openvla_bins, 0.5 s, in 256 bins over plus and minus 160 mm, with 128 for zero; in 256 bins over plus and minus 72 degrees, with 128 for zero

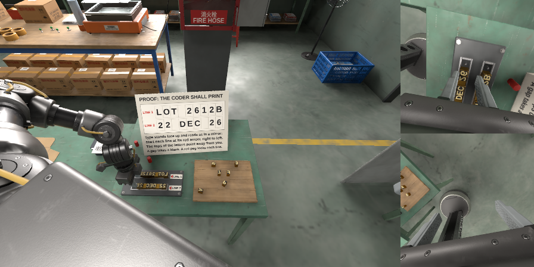R 463 132 343, 0 64 77, 88 36 -30, 110. L -266 192 731, 0 65 76, 6 -76 65, 34. Base. Head 28 50. Camera 743, 0 -64 -76

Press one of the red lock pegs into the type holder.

128 128 128 128 128 128 255 142 69 175 128 152 156 78 128 128 128 128 128
